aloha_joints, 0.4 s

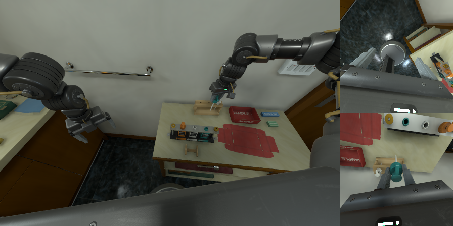R joints 109 43 -115 104 -71 4 144, 544 -325 1087, 13 1 -99, -12 99 -1, 31. L joints 117 39 -118 134 -69 8 -150, 401 260 1103, 0 0 -100, 47 -88 0, 110. Torso joints 853. Camera 124 -10 1542, 61 -8 -79, -13 -99 0
[2.043, 0.687, -2.053, 2.344, -1.199, 0.143, -2.623, 1.00, 1.901, 0.749, -2.006, 1.823, -1.243, 0.072, 2.508, 0.28, 0.853]

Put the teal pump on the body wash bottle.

[2.046, 0.686, -2.052, 2.342, -1.200, 0.147, -2.623, 1.00, 1.903, 0.754, -1.980, 2.229, -1.261, -0.036, 2.900, 0.17, 0.852]
